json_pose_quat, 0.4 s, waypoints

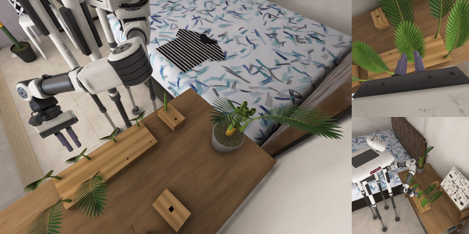R 296 -499 193, 64 -31 -71, -45 -89 -2, 19. Base. Camera 718 -505 754, -25 46 -85, 86 50 2
{"arm": {"position": [0.296, -0.499, 0.193], "rotation": [0.081, 0.898, -0.215, 0.375], "gripper": 0.019}, "base": [0.000, 0.000, 0.000]}

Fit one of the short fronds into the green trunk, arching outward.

{"arm": {"position": [0.212, -0.601, 0.090], "rotation": [0.075, 0.882, -0.168, 0.434]}}
